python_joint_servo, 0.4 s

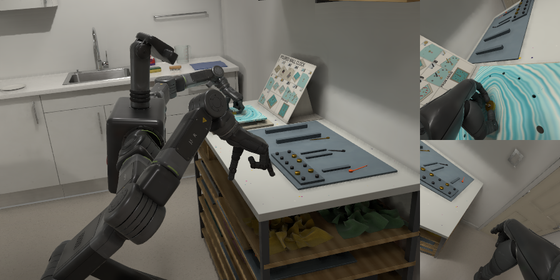R joints 128 90 -80 135 93 -93 44, 339 -338 186, 0 0 -100, 100 0 0, 65, tips 15 -9 124, 15 99 126, 7 44 74, -10 40 66, -21 39 60. L joints 115 83 -108 52 127 -76 -70, 429 652 38, 0 0 -100, -83 56 0, 10, tips 17 -30 106, 18 -64 108, 7 -45 62, -10 -43 56, -22 -42 51. Torso joints 204. Base. Camera 181 -1267 645, 5 93 -36, 99 -9 -7
right.servo_j([2.242, 1.577, -1.393, 2.349, 1.626, -1.620, 0.776])
right.gripper.move(0.065)
right.move_thumb(0.015, -0.009, 0.124)
right.move_index(0.015, 0.099, 0.126)
right.move_middle(0.007, 0.044, 0.074)
right.move_ring(-0.010, 0.040, 0.066)
right.move_little(-0.021, 0.039, 0.060)
left.servo_j([2.011, 1.453, -1.889, 0.901, 2.211, -1.331, -1.225])
left.gripper.move(0.010)
left.move_thumb(0.017, -0.030, 0.106)
left.move_index(0.018, -0.064, 0.108)
left.move_middle(0.007, -0.045, 0.062)
left.move_ring(-0.010, -0.043, 0.056)
left.move_little(-0.022, -0.042, 0.051)
torso.move(0.204)
base.move(0.000, 0.000, 0.000)

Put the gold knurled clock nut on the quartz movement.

right.move_index(0.015, 0.103, 0.125)
right.move_ring(-0.010, 0.040, 0.065)
left.servo_j([2.039, 1.618, -1.832, 1.238, 1.878, -1.082, -0.594])
left.gripper.move(0.015)
left.move_thumb(0.017, -0.026, 0.107)
left.move_index(0.018, -0.066, 0.108)
left.move_middle(0.007, -0.044, 0.063)
left.move_little(-0.021, -0.042, 0.051)
